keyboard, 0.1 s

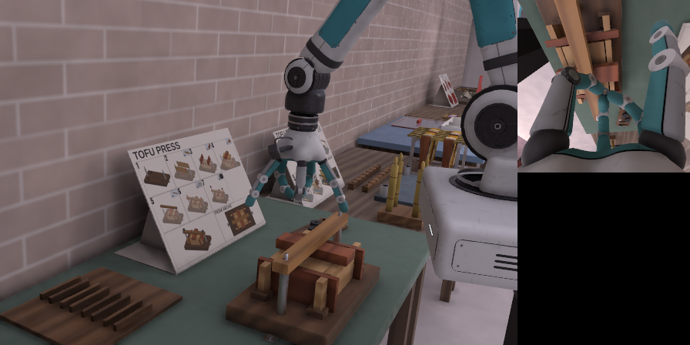R 100 342 1064, 0 100 1, -2 -1 100, 10, tips 0 -12 133, 94 -30 143, 8 11 133, -8 10 133, -94 -31 143. Base. Camera 563, 2 26 96, 100 -7 0

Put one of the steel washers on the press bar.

> a4 f3 s26 x10
